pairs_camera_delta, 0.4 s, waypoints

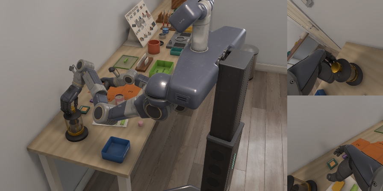R -268 -20 1631, -70 71 11, -41 -52 75, 72, tips 15 3 124, 24 90 125, 7 91 126, -10 40 66, -22 39 59. L -372 69 1471, 4 81 58, 75 -41 52, 31, tips 15 -24 124, 21 -70 126, 4 -69 125, -12 -62 122, -27 -64 109. Base. Camera 1882, -4 -81 -59

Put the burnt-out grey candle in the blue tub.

R: position x=+0 y=+0 z=+0 rotation rx=+0.0 ry=+0.0 rz=+0.0 grip=-1 thumb thumb_x=+0 thumb_y=+0 thumb_z=+0 index index_x=+0 index_y=+0 index_z=+0 ring ring_x=+0 ring_y=+0 ring_z=+0 little little_x=+1 little_y=+0 little_z=-2 | L: position x=+0 y=-5 z=-3 rotation rx=-0.3 ry=-4.8 rz=-3.6 grip=-14 thumb thumb_x=+4 thumb_y=-33 thumb_z=-12 index index_x=-2 index_y=+22 index_z=-7 middle middle_x=+1 middle_y=+12 middle_z=-4 ring ring_x=+0 ring_y=+0 ring_z=+0 little little_x=+0 little_y=+0 little_z=+0 | base forward=+0 left=+1 turn_left=+0.0
